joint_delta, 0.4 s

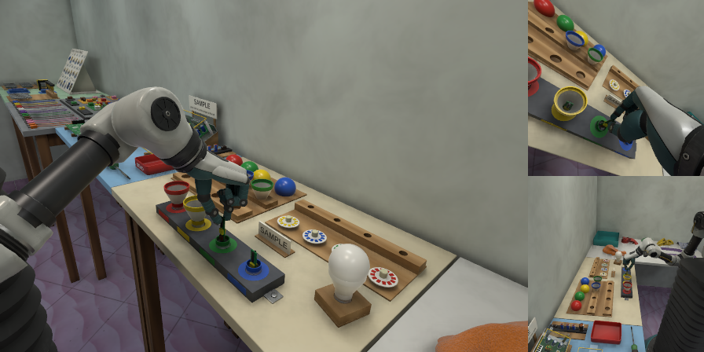R joints -9 18 127 0 -80 25, 389 -321 83, 5 -5 -100, 96 -28 6, 0, tips 15 35 124, 16 54 126, 7 44 70, -10 41 62, -21 39 56. Torso joints 374. Base. Camera 24 -666 372, 75 53 -39, 59 -80 4

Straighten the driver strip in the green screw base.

R488488473489538497500t501505499i501495498m500500501r500500500l500500500 B500500500
